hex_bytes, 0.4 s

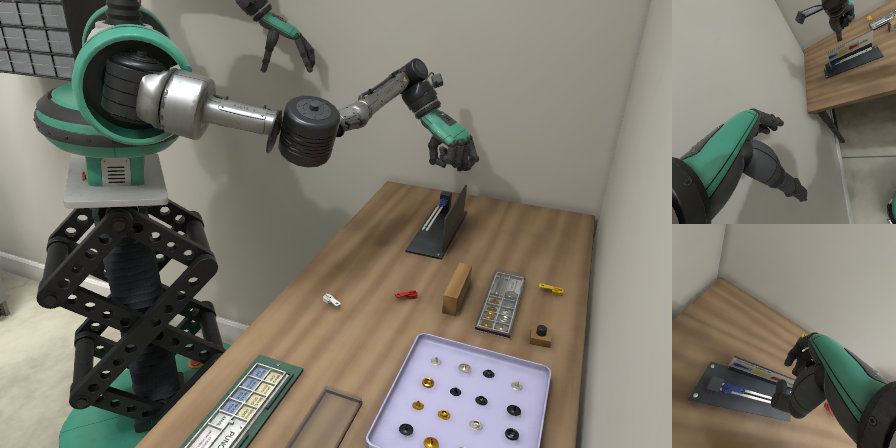R 246 449 1112, 1 100 0, 82 -1 -57, 13, tips 17 27 106, 17 66 108, 6 43 74, -10 40 66, -21 40 59. L -128 290 1435, 0 100 1, -100 0 0, 96, tips 15 12 123, 21 -106 124, 4 -106 125, -13 -107 122, -28 -104 102. Base. Camera 597, 0 46 89, 100 1 0

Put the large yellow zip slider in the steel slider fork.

800800800800800800DE4800800800800800800800800800800800800800800800800800800800800800000800800800800800800800800800800800800800800800B2A4C47FB
